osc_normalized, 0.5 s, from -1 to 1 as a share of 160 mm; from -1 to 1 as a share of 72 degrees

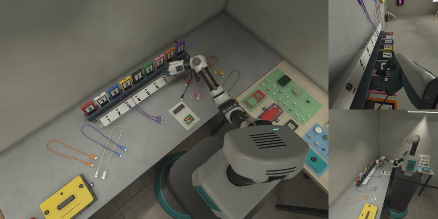R 622 -243 105, 76 14 -63, -3 98 19, 6, tips 19 31 106, 18 59 108, 6 45 63, -10 43 56, -22 42 51. Base. Camera 94 194 1143, 29 -24 -93, -62 -78 1

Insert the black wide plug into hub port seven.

[0.048, 0.102, -0.158, -0.118, -0.110, 0.016, 1.00, 0.000, 0.000, 0.000, 0.000, 0.000, 0.000, 0.000, 0.000, 0.000, 0.000, 0.000, 0.000, 0.000, 0.000, 0.000, 0.000, 0.000, 0.000]
